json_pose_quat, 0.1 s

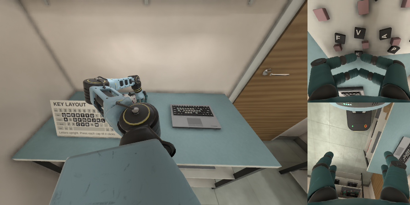R 285 -7 1236, 0 0 -100, 0 100 0, 112, tips 19 -66 131, 19 66 131, -19 66 131, -19 -66 131. L 127 685 807, 26 -10 -96, 38 93 0, 5, tips 19 10 109, 19 -11 109, -19 -7 108, -19 7 108. Base. Head 77 42. Camera 69 83 1375, 16 72 -68, 98 -22 0
{"right": {"position": [0.285, -0.007, 1.236], "rotation": [0.001, 0.000, -1.000, 0.001], "gripper": 0.112, "thumb": [0.019, -0.066, 0.131], "index": [0.019, 0.066, 0.131], "middle": [-0.019, 0.066, 0.131], "ring": [-0.019, -0.066, 0.131]}, "left": {"position": [0.127, 0.685, 0.807], "rotation": [0.138, 0.191, 0.972, -0.026], "gripper": 0.005, "thumb": [0.019, 0.010, 0.109], "index": [0.019, -0.011, 0.109], "middle": [-0.019, -0.007, 0.108], "ring": [-0.019, 0.007, 0.108]}, "base": [0.000, 0.000, 0.000], "head": [1.350, 0.740]}

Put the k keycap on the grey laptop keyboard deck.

{"right": {"position": [0.285, -0.006, 1.236]}, "left": {"position": [0.127, 0.685, 0.806], "rotation": [0.139, 0.190, 0.972, -0.026], "gripper": 0.000, "thumb": [0.019, 0.007, 0.107], "index": [0.019, -0.006, 0.106], "middle": [-0.019, -0.005, 0.106], "ring": [-0.019, 0.005, 0.106]}, "head": [1.348, 0.740]}
